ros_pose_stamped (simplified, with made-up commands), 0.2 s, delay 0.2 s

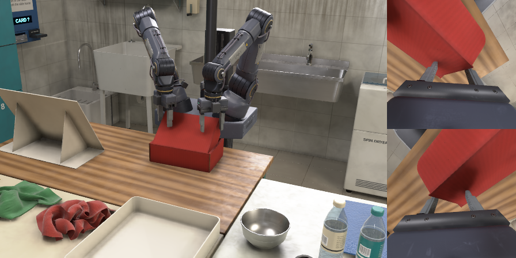R 446 -11 150, 0 0 -100, 57 82 0, 68. L 437 191 150, 0 -1 -100, -65 76 0, 68. Base. Camera 1903 727 751, -86 -36 -36, -39 92 2
right_pose: {position: {x: 0.4457, y: -0.0111, z: 0.1499}, orientation: {x: 0.301, y: 0.953, z: 0.001, w: 0.001}}
right_gripper: {position: 0.0679}
left_pose: {position: {x: 0.4371, y: 0.1906, z: 0.1504}, orientation: {x: 0.349, y: -0.937, z: 0.002, w: 0.002}}
left_gripper: {position: 0.0683}
base: {forward: 0.0000, left: 0.0000, turn_left: 0.000}

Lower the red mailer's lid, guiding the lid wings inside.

right_pose: {position: {x: 0.4450, y: -0.0124, z: 0.1479}, orientation: {x: 0.300, y: 0.954, z: 0.000, w: 0.000}}
right_gripper: {position: 0.0677}
left_pose: {position: {x: 0.4358, y: 0.1914, z: 0.1477}, orientation: {x: 0.348, y: -0.937, z: 0.000, w: 0.003}}
left_gripper: {position: 0.0680}
base: {forward: 0.0000, left: -0.0001, turn_left: 0.000}
